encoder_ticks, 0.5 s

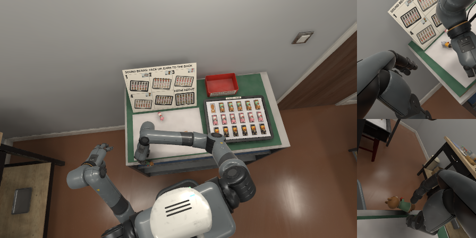R joints 38 18 -57 91 82 -79 -69, 388 91 928, -9 6 -99, -66 75 10, 11, tips 17 27 123, 25 65 125, 6 44 75, -13 40 67. L joints -2 1 6 144 22 -109 -19, 419 249 1111, 0 -1 -100, -89 45 0, 96, tips 17 13 122, 29 -106 123, 6 -107 125, -18 -107 121. Torso joints 812. Base. Camera 129 -19 2093, 33 -13 -93, -39 -92 -1
2485,2258,1402,3079,2986,1149,1259,11,17,27,123,25,65,125,6,44,75,-13,40,67,2029,2065,2117,3685,2299,813,1832,96,17,13,122,29,-106,123,6,-107,125,-18,-107,121,812,0,0,2048

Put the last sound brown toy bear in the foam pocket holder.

2526,2256,1408,3094,2969,1131,1297,16,17,24,123,25,69,125,6,44,75,-13,40,67,2030,2065,2118,3683,2300,814,1832,96,17,13,122,29,-106,123,6,-107,125,-18,-107,121,812,0,0,2048
